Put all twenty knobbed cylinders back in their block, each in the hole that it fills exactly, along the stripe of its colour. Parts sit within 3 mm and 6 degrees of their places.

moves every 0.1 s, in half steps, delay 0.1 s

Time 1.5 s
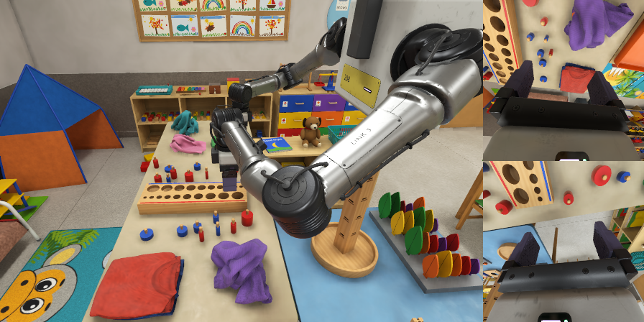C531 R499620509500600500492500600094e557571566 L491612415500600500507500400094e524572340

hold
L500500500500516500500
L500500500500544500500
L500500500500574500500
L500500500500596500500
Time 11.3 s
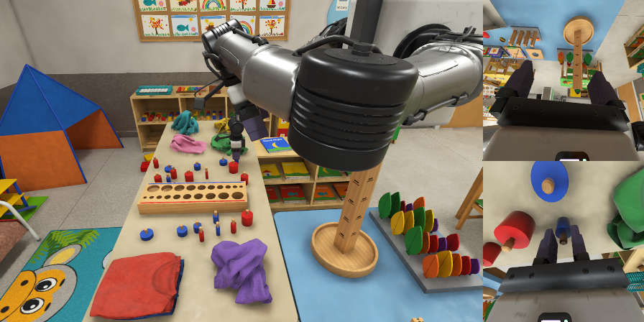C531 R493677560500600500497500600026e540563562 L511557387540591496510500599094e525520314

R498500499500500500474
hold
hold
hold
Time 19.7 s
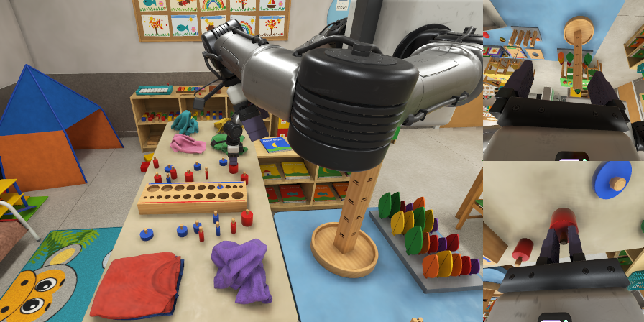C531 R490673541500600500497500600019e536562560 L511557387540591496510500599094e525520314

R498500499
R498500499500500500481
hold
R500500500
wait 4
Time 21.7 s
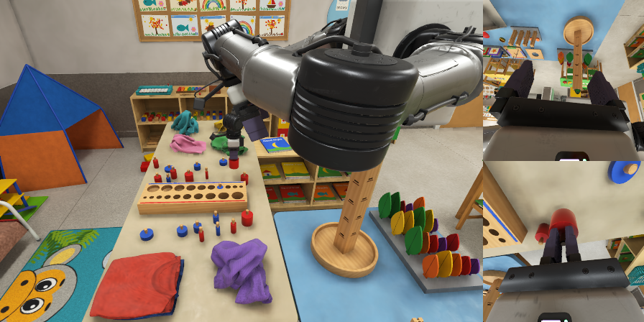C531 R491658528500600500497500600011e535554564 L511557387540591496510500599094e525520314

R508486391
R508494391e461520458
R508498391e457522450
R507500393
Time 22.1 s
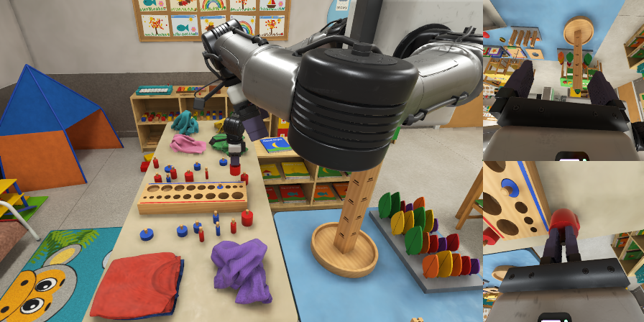C531 R493655506500600500497500600011e529557557 L511557387540591496510500599094e525520314

R511500394
R511502403
R507502414
R506504430e476518452
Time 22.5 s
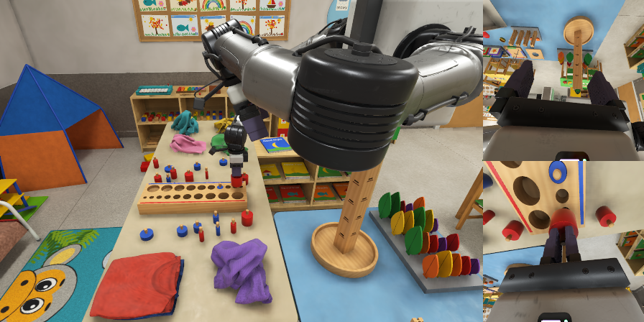C531 R495655484500600500497500600011e522563546 L511557387540591496510500599094e525520314

R505504447
R502506467
R501512485
R501510496
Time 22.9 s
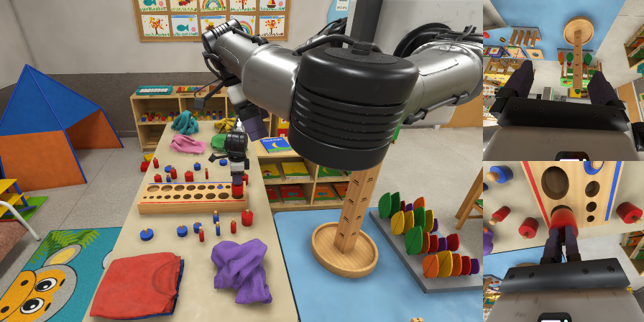C531 R496656473500600500497500600011e518566538 L511557387540591496510500599094e525519314

R500506500
hold
hold
hold
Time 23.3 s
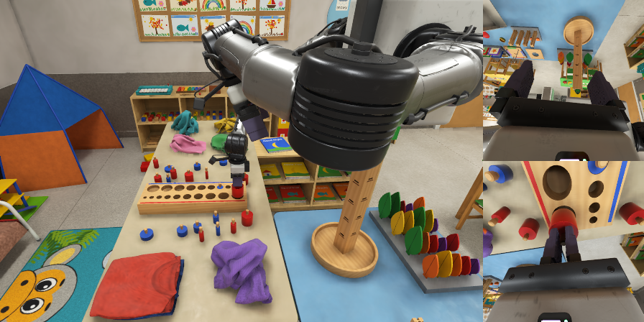C531 R496658472500600500497500600011e518567537 L511557387540591496510500599094e525519314

hold
R499502502
R499508502
R499512502
R500514500
R500522500
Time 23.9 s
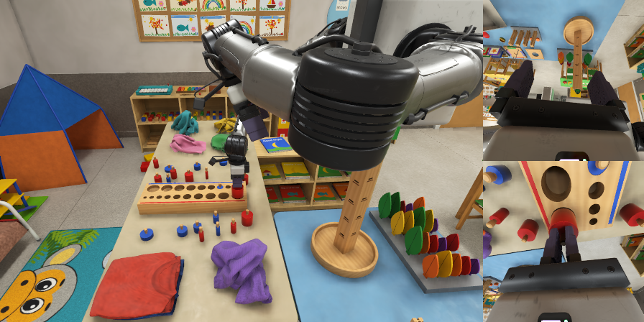C531 R496659473500600500497500600011e519568537 L511557387540591496510500599094e525519314

R500530500
R500530500
R500526500
R500524500
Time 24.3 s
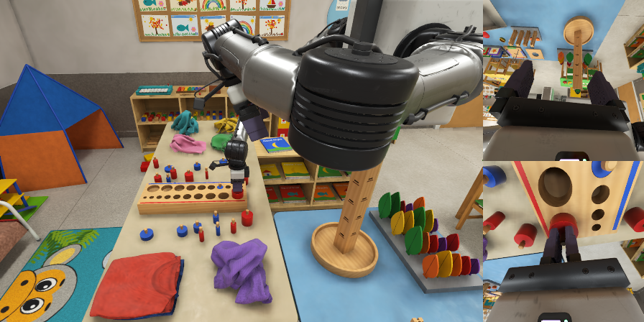C531 R496665473500600500497500600011e519571535 L511557387540591496510500599094e525519314

R500524500
R500522500
R500518500500500500510
R500512500500500500508
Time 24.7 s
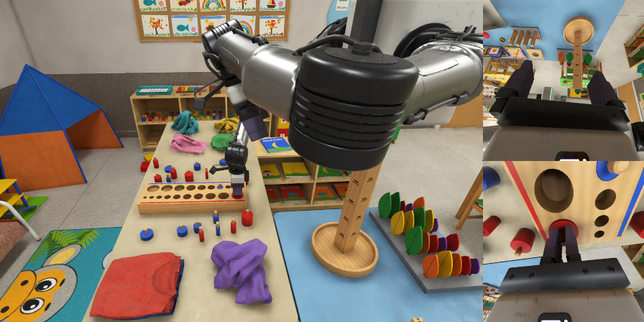C531 R496670473500600500497500600011e520573533 L511557387540591496510500599094e525519314

hold
hold
hold
hold
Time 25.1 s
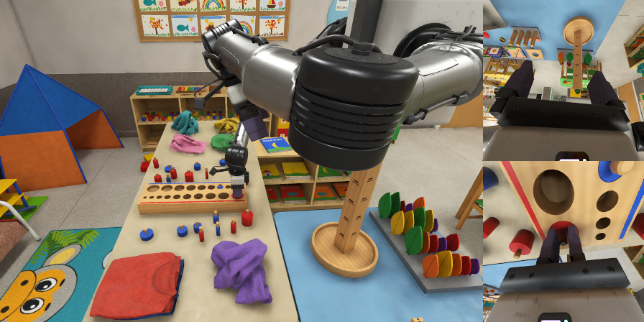C531 R496671473500600500497500600019e520574532 L511557387540591496510500599094e525519314

R500498500500500500507
R500486500e492488504
R501472504
R503468524
R509472551
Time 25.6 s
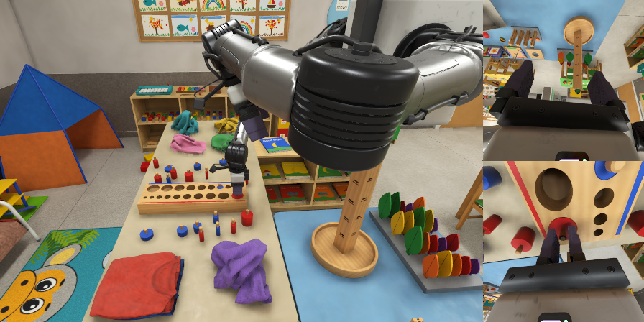C531 R496667473500600500497500600021e519572534 L511557386540591496510500599094e525519314

R516480579
R521488597
R522496606e538466571
R521500604e538466565
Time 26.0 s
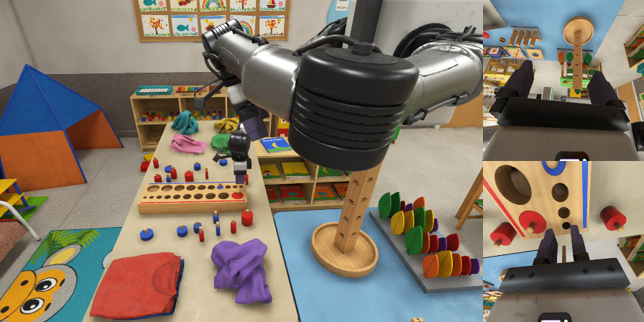C531 R499664490500600500497500600026e524567546 L511557387540591496510500599094e525519314

R518500592e537472554
R516502581e534478545
R513504563e526482531
R508504547
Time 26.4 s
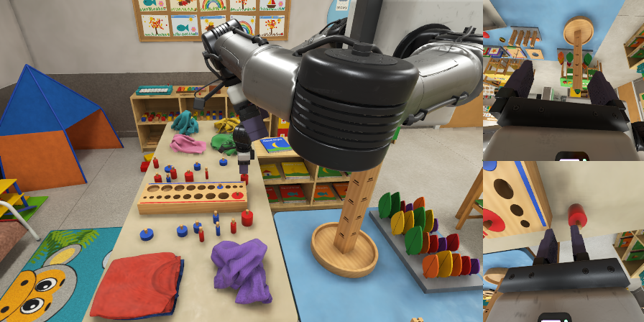C531 R503664508500600499497501600026e532561558 L511557387540591496510500599094e525520314

R505506529
R504510514
hold
R500504500
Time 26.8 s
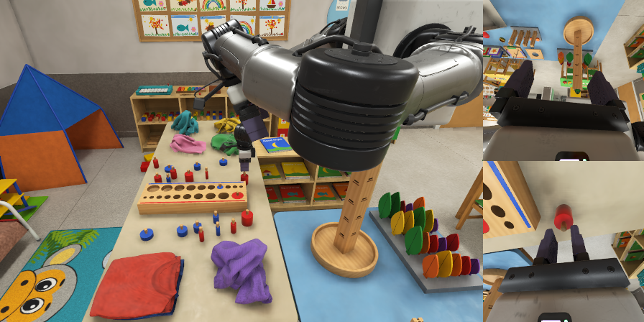C531 R504665513500600499497501600026e535559560 L511557387540591496510500599094e525519314

hold
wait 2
R500506500
R500512500
R500518500
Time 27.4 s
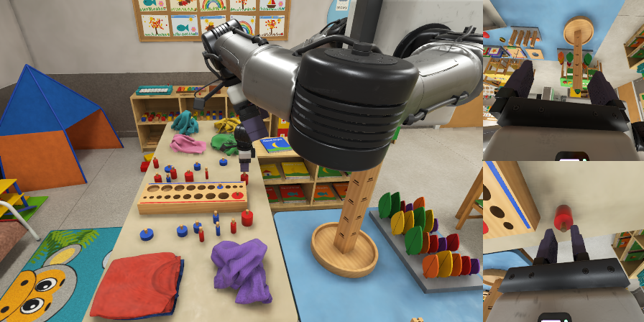C531 R504666513500600500497500600026e535560560 L511557387540591496510500599094e525519314

R498520499502500501493
R498522499
R500524500
R502520501
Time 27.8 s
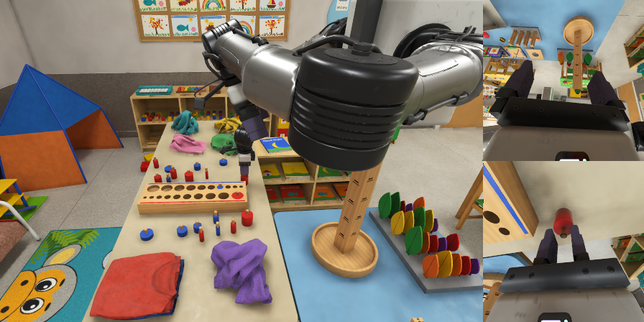C531 R504670513500600500497500600026e534563558 L511557387540591496510500599094e525519314

R500516500
R498508499
hold
hold
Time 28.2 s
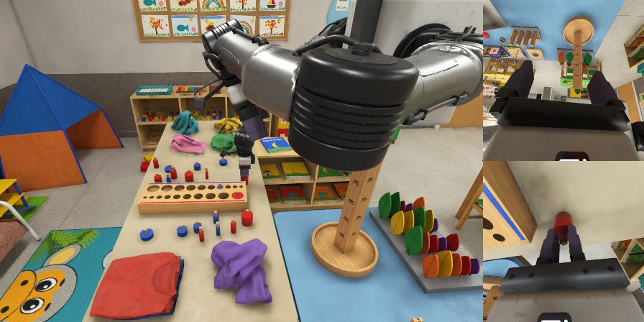C531 R504673513500600500497500600019e534565557 L511557387540591496510500599094e525519314

R500500500500500500481
R500500500
hold
hold
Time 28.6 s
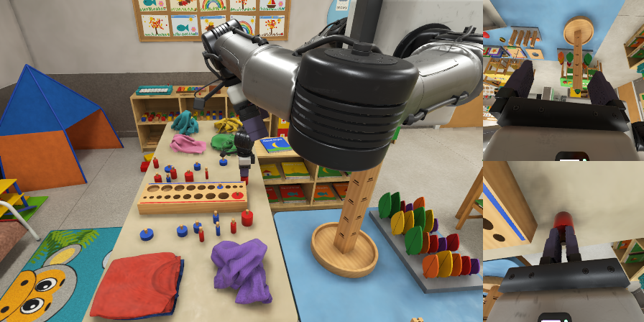C531 R504673513500600500497500600011e534565557 L511557387540591496510500599094e525519314

R500492500
R500480500
R495462496
R487446489
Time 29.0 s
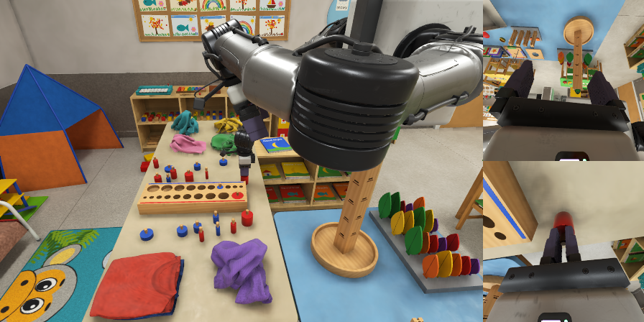C531 R504672513500600500497500600011e534564557 L511557387540591496510500599094e525519314

R472436476e485466508
R455434462
R441440449
R429450439
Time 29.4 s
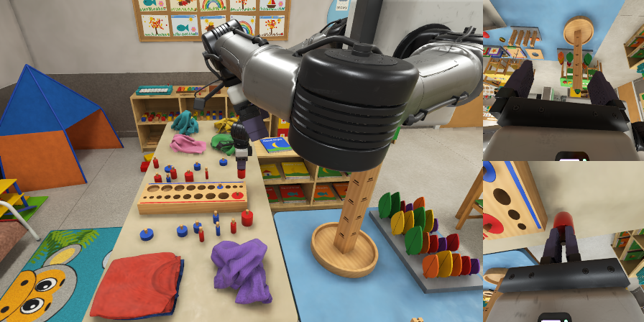C531 R499659509500600500497500600011e532558559 L511557387540591496510500599094e525520314

R423464433
R420476430
R418488429e444506431
R418496429e447510424
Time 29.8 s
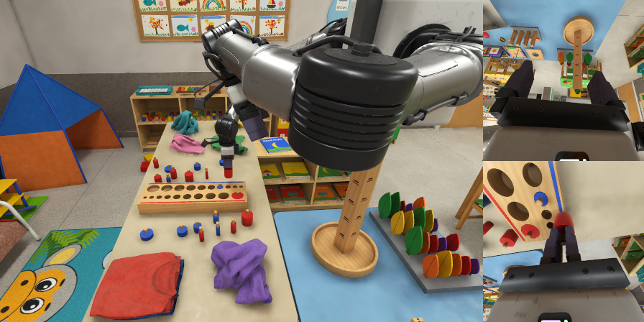C531 R483651496500600500497500600011e522557550 L511557387540591496510500599094e525520314

R418500429e453514419
R421504432e456518414
R427510439e463518414
R434512445499500502500e472518419
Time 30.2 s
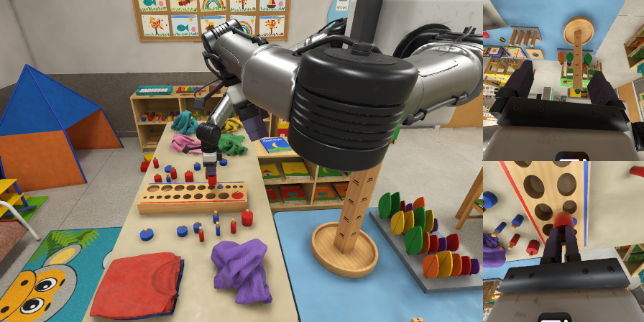C531 R469651483501600500497500600011e512560533 L511557387540591496510500599094e525520314

R449516456
R466522470
R480524483
R492518493
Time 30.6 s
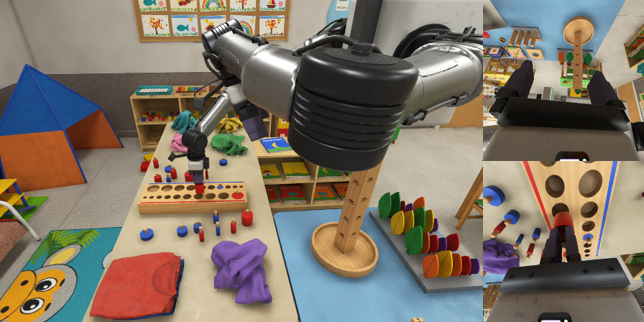C531 R456655472500600500497500600011e507564518 L511557387540591496510500599094e525520314

R496510499
R499506502
hold
hold
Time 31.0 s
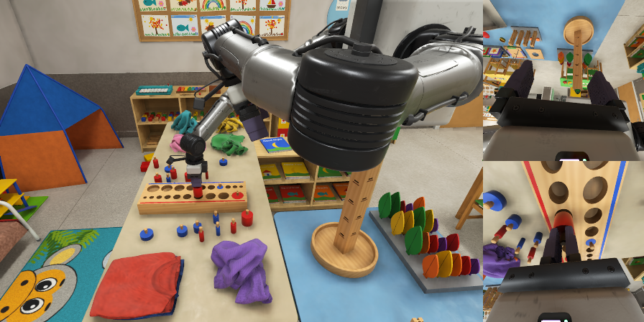C531 R455657471500600500497500600011e507566515 L511557387540591496510500599094e525520314

hold
hold
R500504500
R500508500
R500512500
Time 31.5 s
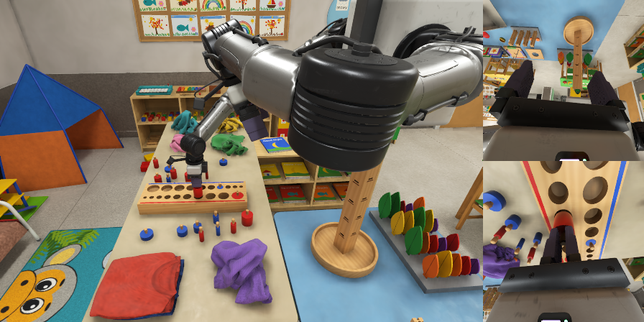C531 R455658471500600500497500600011e507567515 L511557387540591496510500599094e525520314

R500514500
R500522500
R501530498
R501532498
